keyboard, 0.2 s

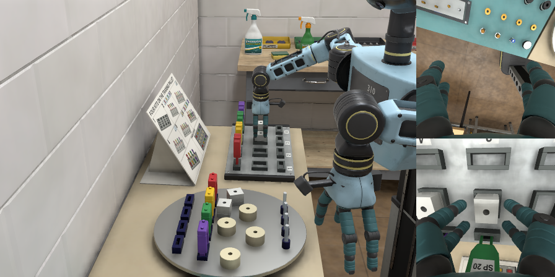R 189 781 1783, 2 100 9, -9 9 -99, 51, tips 19 -34 130, 19 33 131, -19 34 131, -19 -33 131. L 218 505 692, 0 100 0, -16 0 99, 112, tips 19 66 131, 19 -66 131, -19 -66 131, -19 66 131. Base. Camera 843, -1 42 91, 100 2 0

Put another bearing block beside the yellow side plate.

R> a3 r33 s10 z8 middle 0 -1 0 ring 0 1 0
